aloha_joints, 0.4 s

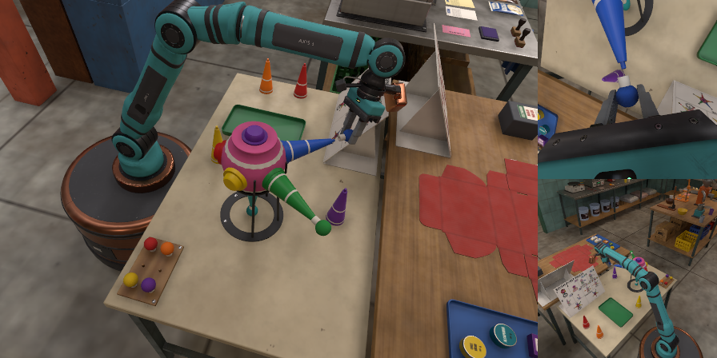R joints 37 24 67 -18 97 -37, 664 -536 263, -30 -16 -94, -1 99 -16, 34. Base. Camera 179 -1126 928, 25 59 -77, 94 -33 6
[0.643, 0.416, 1.176, -0.310, 1.688, -0.644, 0.31, 0.000, 0.000, 0.000]

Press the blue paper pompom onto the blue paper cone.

[0.629, 0.415, 1.194, -0.339, 1.697, -0.645, 0.00, 0.000, 0.000, 0.000]
